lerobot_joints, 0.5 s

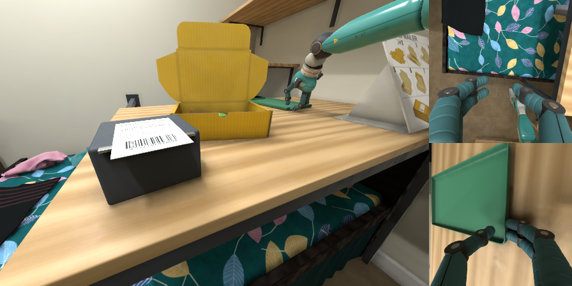R joints 76 84 -61 59 -96 51 -4, 636 -636 867, 48 -23 -85, -88 -11 -47, 18, tips 0 -18 145, 12 17 147, -12 17 146. L joints 118 101 -85 124 -80 80 -40, 437 321 984, 18 0 -98, 1 -100 0, 39, tips 0 29 145, 12 -28 146, -12 -28 146. Torso joints 415. Base. Head -26 24. Camera 183 -40 980, 82 -40 -41, -44 -90 0
{"right_j1.pos": 75.6, "right_j2.pos": 83.7, "right_j3.pos": -61.0, "right_j4.pos": 58.7, "right_j5.pos": -96.2, "right_j6.pos": 50.7, "right_j7.pos": -3.9, "right_grip.pos": 14, "right_thumb_x.pos": 0.0, "right_thumb_y.pos": -18.0, "right_thumb_z.pos": 145.4, "right_index_x.pos": 11.5, "right_index_y.pos": 17.1, "right_index_z.pos": 146.5, "right_middle_x.pos": -11.5, "right_middle_y.pos": 17.0, "right_middle_z.pos": 146.4, "left_j1.pos": 118.3, "left_j2.pos": 100.6, "left_j3.pos": -84.7, "left_j4.pos": 124.5, "left_j5.pos": -79.9, "left_j6.pos": 80.5, "left_j7.pos": -39.9, "left_grip.pos": 31, "left_thumb_x.pos": 0.0, "left_thumb_y.pos": 28.7, "left_thumb_z.pos": 145.1, "left_index_x.pos": 11.5, "left_index_y.pos": -27.7, "left_index_z.pos": 146.3, "left_middle_x.pos": -11.5, "left_middle_y.pos": -27.8, "left_middle_z.pos": 146.1, "t1.pos": 415.0, "forward.pos": 0.0, "left.pos": 0.0, "turn_left.pos": 0.0, "pan.pos": -26.0, "tilt.pos": 24.0}

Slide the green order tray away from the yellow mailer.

{"right_j1.pos": 78.3, "right_j2.pos": 78.2, "right_j3.pos": -61.3, "right_j4.pos": 49.8, "right_j5.pos": -99.9, "right_j6.pos": 47.7, "right_j7.pos": -6.1, "right_grip.pos": 14, "right_thumb_x.pos": 0.0, "right_thumb_y.pos": -17.3, "right_thumb_z.pos": 145.5, "right_index_x.pos": 11.5, "right_index_y.pos": 16.8, "right_index_z.pos": 146.4, "right_middle_x.pos": -11.5, "right_middle_y.pos": 16.5, "right_middle_z.pos": 146.1, "left_j1.pos": 118.3, "left_j2.pos": 100.6, "left_j3.pos": -84.7, "left_j4.pos": 124.4, "left_j5.pos": -79.9, "left_j6.pos": 80.5, "left_j7.pos": -39.9, "left_grip.pos": 31, "left_thumb_x.pos": 0.0, "left_thumb_y.pos": 29.0, "left_thumb_z.pos": 145.2, "left_index_x.pos": 11.5, "left_index_y.pos": -28.4, "left_index_z.pos": 146.2, "left_middle_x.pos": -11.5, "left_middle_y.pos": -28.3, "left_middle_z.pos": 146.1, "t1.pos": 415.0, "forward.pos": 0.0, "left.pos": 0.0, "turn_left.pos": 0.0, "pan.pos": -26.0, "tilt.pos": 24.2}
